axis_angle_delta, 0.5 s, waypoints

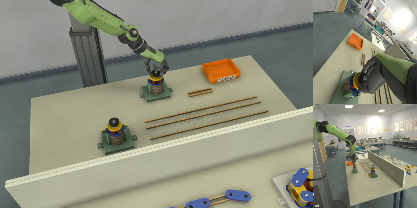R 247 -421 930, 1 -8 -100, 100 -5 1, 34, tips 15 22 125, 24 70 126, 6 72 125, -10 40 66. Base. Camera 196 -1404 1749, 4 69 -72, 100 -6 -1

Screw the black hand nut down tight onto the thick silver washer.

position: 0.0 -0.1 -0.1; rotation: 0.44 0.00 -0.90 8.5; gripper: 1.6; thumb: 0.2 2.9 -1.0; index: -0.2 -1.7 -0.5; middle: 0.0 -1.4 -0.5; ring: 0.0 0.0 -0.4
base: 0.0 0.0 0.0
